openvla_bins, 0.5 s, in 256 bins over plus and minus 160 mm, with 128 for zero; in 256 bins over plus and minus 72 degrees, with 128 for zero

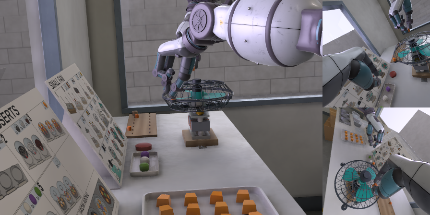R 99 -140 1393, 6 98 21, -58 20 -79, 1, tips 21 42 153, 24 72 156, 9 54 85. L 23 -48 1133, -17 88 45, 61 45 -65, 0, tips 21 -44 153, 24 -72 155, 8 -54 93. Base. Camera 386, -5 -98 -20

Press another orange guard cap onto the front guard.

181 127 53 128 136 130 0 128 128 128 128 128 128 128 128 128 128 128 128 128 128 128 0 128 128 128 128 128 128 128 128 128 128 128 128
